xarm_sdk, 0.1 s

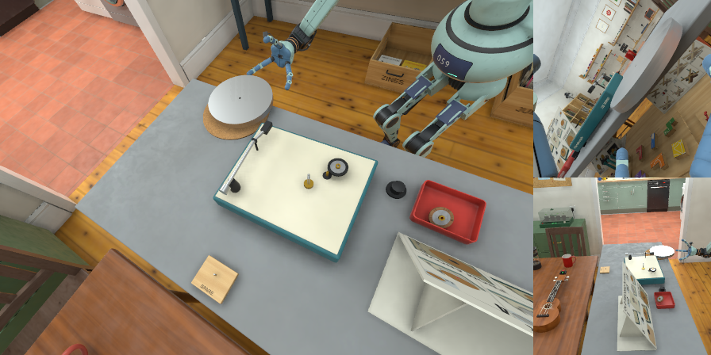R 644 -268 36, 87 47 15, 15 4 -99, 142, tips 0 -96 138, 82 48 138, -82 48 138. Base. Camera 929 428 625, -11 -47 -87, -87 48 -15
arm.set_servo_cartesian([643.6, -267.7, 36.4, -81.4, -1.8, -61.8])
arm.set_gripper_position(850)
arm.move_thumb(0.0, -96.0, 137.8)
arm.move_index(82.4, 47.8, 138.3)
arm.move_middle(-82.4, 47.8, 138.1)
base.move(0.0, 0.0, 0.0)

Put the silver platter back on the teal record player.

arm.set_servo_cartesian([672.0, -265.4, 37.3, -77.9, -0.5, -61.6])
arm.move_thumb(0.0, -96.6, 138.1)
arm.move_index(82.0, 47.3, 138.6)
arm.move_middle(-82.1, 47.3, 138.4)
base.move(0.0, 0.1, 0.0)
